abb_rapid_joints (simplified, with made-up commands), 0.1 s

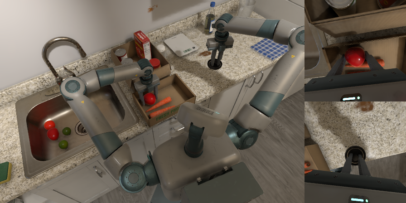R joints -25 132 30 105 126 -79 46, 525 -397 277, 0 0 -100, -26 -97 0, 22. L joints 114 21 -101 111 -69 80 -86, 502 31 178, 0 0 -100, 13 -99 0, 73. Torso joints 565. Base. Camera -182 187 1113, 57 -14 -81, -35 -93 -8
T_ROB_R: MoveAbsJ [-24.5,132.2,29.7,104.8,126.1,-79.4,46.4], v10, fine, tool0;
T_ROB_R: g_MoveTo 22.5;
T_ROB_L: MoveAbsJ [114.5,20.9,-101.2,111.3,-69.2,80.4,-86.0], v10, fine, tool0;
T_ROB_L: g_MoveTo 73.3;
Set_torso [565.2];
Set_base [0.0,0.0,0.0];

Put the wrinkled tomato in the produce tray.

T_ROB_R: g_MoveTo 0.5;
T_ROB_L: MoveAbsJ [114.2,21.1,-101.1,111.6,-69.6,80.3,-85.9], v20, fine, tool0;
T_ROB_L: g_MoveTo 72.0;
